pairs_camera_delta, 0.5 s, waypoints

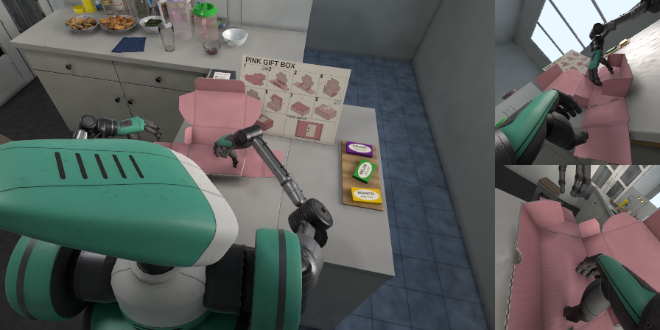R -83 -23 1136, -2 63 77, -74 -53 41, 72, tips 13 3 124, 21 89 125, 4 89 125, -12 90 122, -28 91 108. L -356 -88 1098, 40 45 80, -83 54 12, 35, tips 15 -22 125, 21 -71 126, 4 -72 125, -13 -72 122, -27 -74 110. Base. Camera 1672, 2 -64 -76

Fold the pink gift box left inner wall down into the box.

R: position x=+1 y=+7 z=+8 rotation rx=+0.0 ry=-0.2 rz=+0.3 grip=-3 thumb thumb_x=+1 thumb_y=+3 thumb_z=+1 index index_x=+0 index_y=+0 index_z=+0 middle middle_x=+0 middle_y=+0 middle_z=+0 ring ring_x=+0 ring_y=+0 ring_z=+0 little little_x=+0 little_y=+0 little_z=+0 | L: position x=-33 y=+23 z=+28 rotation rx=+3.4 ry=+10.4 rz=-0.2 grip=-1 thumb thumb_x=+0 thumb_y=+0 thumb_z=+0 middle middle_x=+0 middle_y=+0 middle_z=+0 little little_x=+0 little_y=+0 little_z=+0 | base forward=+0 left=+0 turn_left=+0.0
